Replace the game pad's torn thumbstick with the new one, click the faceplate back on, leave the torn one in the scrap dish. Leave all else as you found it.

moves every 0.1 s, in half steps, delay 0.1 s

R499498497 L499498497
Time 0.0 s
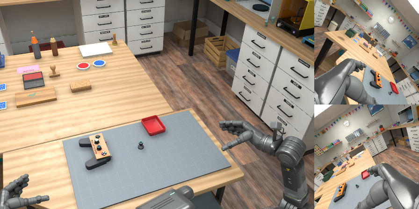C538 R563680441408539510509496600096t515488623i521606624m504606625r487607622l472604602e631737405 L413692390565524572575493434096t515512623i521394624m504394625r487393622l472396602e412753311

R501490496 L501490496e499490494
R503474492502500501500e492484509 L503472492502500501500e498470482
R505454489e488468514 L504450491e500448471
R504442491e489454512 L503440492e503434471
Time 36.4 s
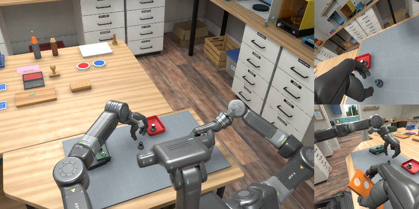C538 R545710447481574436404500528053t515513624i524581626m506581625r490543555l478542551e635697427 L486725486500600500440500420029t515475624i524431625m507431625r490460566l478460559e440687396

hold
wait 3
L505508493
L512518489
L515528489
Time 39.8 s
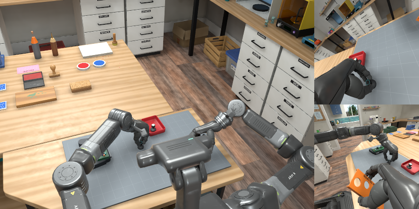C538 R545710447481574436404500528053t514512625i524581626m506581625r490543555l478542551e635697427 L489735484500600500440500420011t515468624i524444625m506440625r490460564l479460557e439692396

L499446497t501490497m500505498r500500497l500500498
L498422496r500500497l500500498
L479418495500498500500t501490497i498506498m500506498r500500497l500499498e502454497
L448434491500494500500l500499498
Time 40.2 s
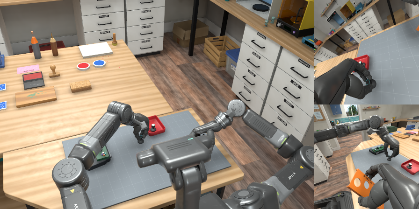C538 R545710447481574436404500528053t514512625i524581626m506581625r490543555l478542551e635697427 L488721484500600500440500420010t515467624i524445625m506440625r490460560l479460554e439685396

Rt502514498 L418460489500492500500r500499497l500499498
L401482488500490500500
L395498486500490500500
L395502486500488500500t500490497r499499499l500499498
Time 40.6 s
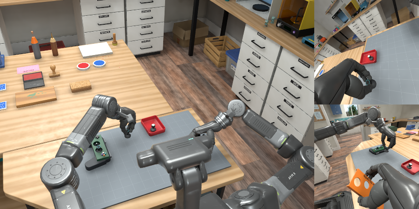C538 R545710447481574436404500528053t515512624i524581626m506581625r490543555l478542551e635697427 L472717483500600500445500417010t515467624i523445625m506441625r490459557l478459552e433683392

L394502488500488500500e457502470
L394500488500490500500e464498475
L401504488500490500500i499505498r500498499
L413508489500492500500
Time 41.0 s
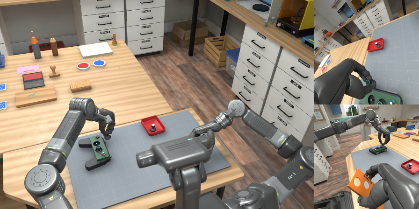C538 R545710447481574436404500528053t515512624i524581626m506581625r490543555l478542551e635698427 L449718481500600500452501412010t515468624i523445625m506441625r490458556l478458551e422684385

L438520491499494502500
L470528494
L493528495500498500500
hold
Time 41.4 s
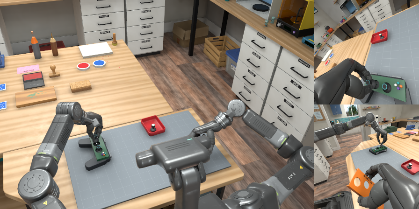C538 R545710447481574436404500528053t515512624i524581626m506581625r490543555l478542551e635698427 L441723480500600500455500411010t515468624i524445625m506441625r490457556l478458550e419687383

hold
hold
L501500498
L503502499
L503504499
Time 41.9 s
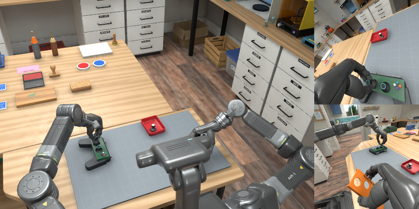C538 R545710447481574436404500528053t515512624i524581626m506581625r490543555l478542551e635698427 L441723480500600500455500411010t515468624i524445625m506441625r490457556l478458550e419688383

L501504498
L499504497
L499504497
L499504497
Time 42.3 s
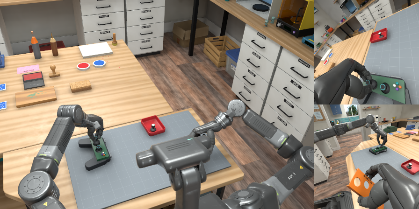C538 R545710447481574436404500528053t515512624i524581626m506581625r490543555l478542551e635698427 L441725480500600500455500411010t515468624i524445625m506441625r490457556l478458550e419688383

L499504497
L499504497
hold
L499500497
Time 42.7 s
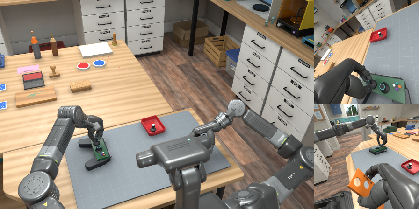C538 R545710447481574436404500528053t515512624i524581626m506581625r490543555l478542551e635698427 L441726480500600500455500411010t515468624i524445625m506441625r490457556l478458550e419689383

hold
hold
L499498497
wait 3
L501504496
L501510496
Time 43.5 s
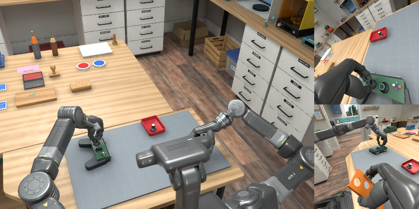C538 R545710447481574436404500528053t515512624i524581626m506581625r490543555l478542551e635698427 L441726480500600500455500411010t515468624i524445625m506441625r490457556l478458550e419689383

L499512497
L501510498i499504499m500506497
L501506498
hold
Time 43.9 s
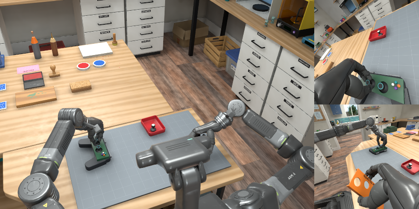C538 R545710447481574436404500528053t515512624i524581626m506581625r490543555l478542551e635698427 L442729480500600500455500411010t515468624i524445625m506441625r490457556l478458550e419691383

Lt500488497
Lt500489497
Lm500506497
Lt500494498i500502499m500503498
Lt500501500i500501500m500501500
Rm501493499 Li500499500m500499500
Lt500502500i500498500m500498500
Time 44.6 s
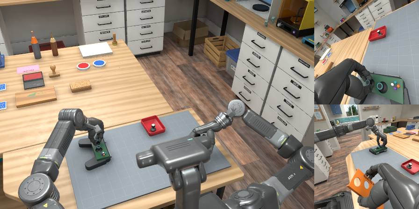C538 R545710447481574436404500528053t515512624i524581626m506581625r490543555l478542551e635698427 L442729480500600500455500411012t515469624i524445626m506440625r490457556l478458550e419691383

Lt500502500i500497500m500498500
Lt500503500i500497500m500497500
Lt500505500i500490500m500494500r500502504l500501503
Lt500503500r500501503
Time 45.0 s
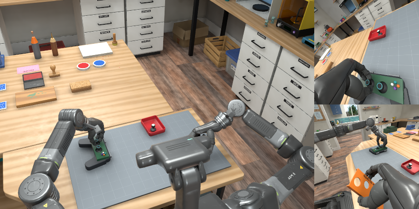C538 R545710447481574436404500528053t515513624i524581626m506581626r490543555l478542551e635698427 L442729480500600500455500411018t514472624i524441625m506437625r490457556l478458551e419691383

Lr500502507l501502506
Lr500500504l500501503
R488498499502498501500 L499488497r500500504
R472500502506494502500 L499470497r500500502l500500502
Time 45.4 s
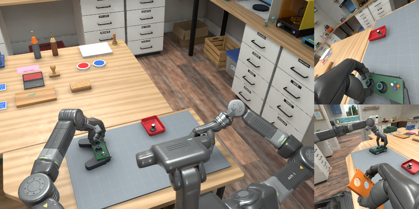C538 R545710447481574436404500528053t515513624i524581626m506581626r490543555l478542551e635698427 L442729480500600500455500411026t514474624i524433625m506433625r490459562l478460556e419691383

R445504509513490502500 L492452494501498496500r500500502
R422506514522486500500 L479444488498492489500e495474489
R404508516528482502500 L463454479498484482500r500501501l501500502e480482479
R394506517529480503500 L455474474497478476500r500501501
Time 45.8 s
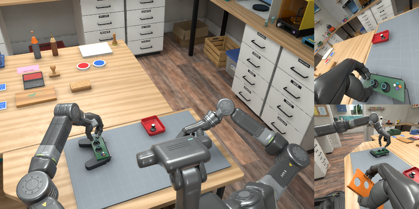C538 R533712450486581443402497520053t515513624i524581626m506581626r490543555l478542551e627703435 L439720479505600500458502409026t514474624i524433625m506433625r490459565l478460558e419687382

R391510517529480503500 L450492470498476472500
R393508518529480503500e395510557 L450496470496476471500l500501501
R393510518529480503500e397502548 L452498472496476471500r500500501
R394508519529480503500 L452498472498476472500
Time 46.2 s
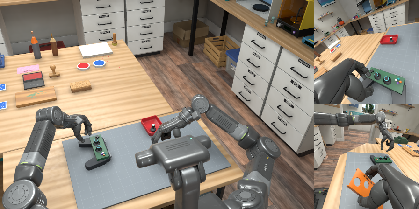C538 R512715455491590458400492505053t515513624i524581626m506581626r490543555l478542551e607708448 L430718474524597500474506404026t514474624i524433625m506433625r490460566l479461560e412689376

R393510518529480503500 L450498470498476472500
R394510519529482503500 L450498470498476472500
R394510519531482504500 L453498470496478471500
R395510518531480504500 L453500470496478471500
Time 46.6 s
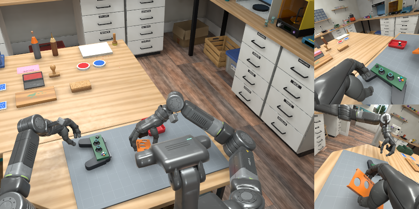C538 R488718461494597478401491487053t515513624i524581626m506581626r490543555l478542551e580707456 L420718468544589504494507400026t514474624i524433625m506433625r490460566l479461560e405694366

R395512518529480503500 L453498470496476471500
R397512519529480503500 L454500471497476473500e479512464
R396512521529480503500 L454498471497476473500e481508465
R399512520529480503500 L458500473497478473500
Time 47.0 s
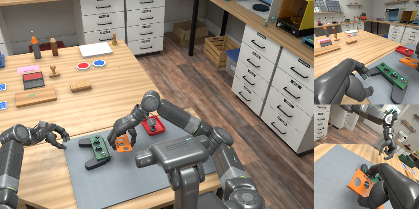C538 R469720465495600494404493473053t515513624i524581626m506581626r490543555l478542551e564705456 L412718463558581510510505401026t514474624i524433625m506433625r490460566l479461560e401696360

R402512520528482505500 L463498477497482476500
R410516518527482504500 L474500482498486482500
R431522516521486505500 L485498487500490490500
R464532509e469502488
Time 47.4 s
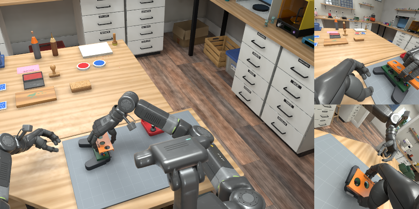C538 R447724469492599513409498459053t515513624i524581626m506581626r490543555l478542551e541700452 L405718459569571516523500403026t514474624i524433625m506433625r490460566l479461560e398699353

R494530505
R506516502502500501500
L504496501
hold
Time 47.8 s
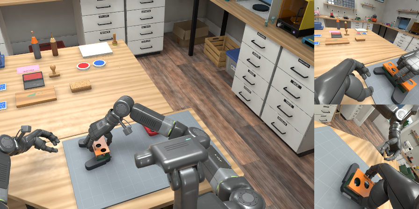C538 R446728470491599515409498458053t515513624i524581626m506581626r490543555l478542551e541701452 L405718459569571517523501403026t514474624i524433625m506433625r490460566l479461560e398699353

R501498498
hold
Rt502514499m499493499
R504498501 L506496499
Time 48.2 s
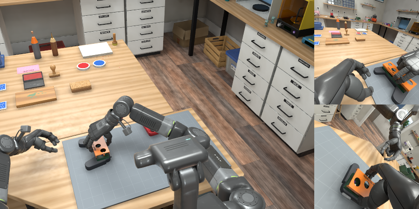C538 R446728470491598515409498458053t515513624i524581626m506581626r490543555l478542551e541701452 L404718459569571517523501403026t514474624i524433625m506433625r490460566l479461560e398699353

R506498502 L507496500
hold
R506498499
hold
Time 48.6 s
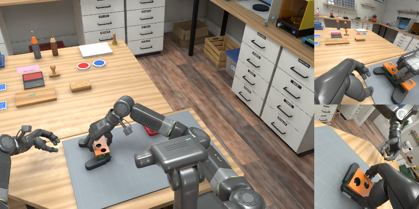C538 R446728470491598515409498458053t516513625i524581626m505581626r490543555l478542551e542701452 L405718459569571517523501403026t514474624i524433625m506433625r490460566l479461560e398699353

hold
R500500500502500501500
R499502502504500505500
R500508500503500507500
R504510501500500507500t500514498m501493499
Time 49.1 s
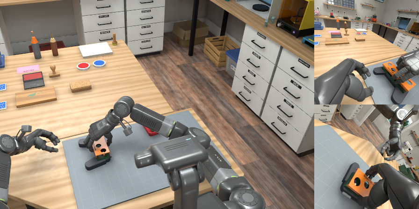C538 R446729471490598516409498458053t516513625i524581626m505581626r490543555l478542551e542702452 L405718459569571517523501403026t514474624i524433625m506433625r490460566l479461560e398699353

R506510502496500509500
R506508502495500511500
R507508500496500509500
R506504499498500506500
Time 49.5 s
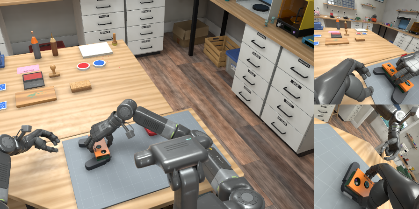C538 R446732471483598514410491458053t516513624i524581626m506581626r490543555l478542551e545707452 L405718459569571517523501403026t514474624i524433625m506433625r490460566l479461560e398699353

R506502499
R503502499499500502500
hold
R499498497
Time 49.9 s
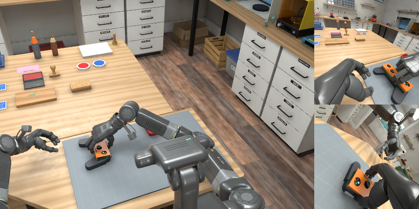C538 R446732471482597513410489458053t516513624i524581626m506581626r490543555l478542551e546708452 L405718459569571517523501403026t514474624i524433625m506433625r490460566l479461560e398699353

hold
R499498497501500498500
R499498497503500495500
R499500497504500491500
